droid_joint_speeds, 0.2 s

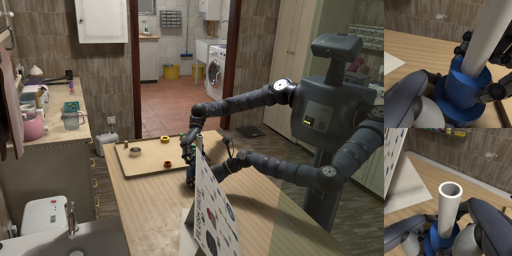R joints 47 52 -39 99 72 -60 36, 594 -214 105, -5 51 -86, 100 9 0, 48, tips 12 16 124, 24 78 125, 6 79 126, -10 41 58, -21 41 53. L joints 63 4 -85 77 20 -46 114, 595 -198 21, 8 -71 -70, -99 -12 0, 70, tips 15 -7 124, 24 -92 126, 7 -93 125, -10 -43 56, -22 -42 50. Torso joints 671. Base. Camera 1275 635 727, -55 -73 -40, -81 59 4

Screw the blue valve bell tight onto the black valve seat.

[-0.34, -0.10, 0.16, 0.80, -1.78, -0.48, 2.34, 0.65, 0.005, 0.002, -0.004, 0.000, 0.000, 0.000, 0.000, 0.000, 0.000, 0.000, 0.004, -0.008, -0.002, 0.004, -0.009, 0.00, 0.00, 0.00, 0.01, 0.00, -0.01, 0.00, 0.43, 0.000, 0.000, 0.000, 0.000, 0.000, 0.000, 0.000, 0.000, 0.000, 0.000, 0.000, 0.000, 0.000, 0.000, 0.000, -0.002, 0.000, 0.000, 0.00]
